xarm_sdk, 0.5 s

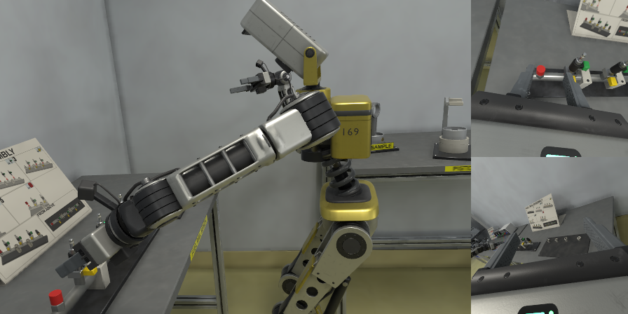R 351 -305 348, 77 63 -7, 58 -74 -34, 110. L 409 672 147, 84 -2 -55, -3 -100 0, 50. Base. Camera -28 1153 472, 26 -93 -27, -96 -25 -7
right.set_servo_cartesian([351.3, -304.8, 348.4, -101.4, -69.5, -39.9])
right.set_gripper_position(850)
left.set_servo_cartesian([409.2, 672.3, 147.1, -179.6, -56.8, -1.8])
left.set_gripper_position(386)
base.move(0.0, 0.0, 0.0)

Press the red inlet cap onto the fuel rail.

right.set_servo_cartesian([351.4, -305.1, 348.1, -101.5, -69.4, -39.8])
left.set_servo_cartesian([363.0, 629.2, 222.7, -179.8, -56.8, -1.8])
base.move(-0.1, 0.0, 0.0)
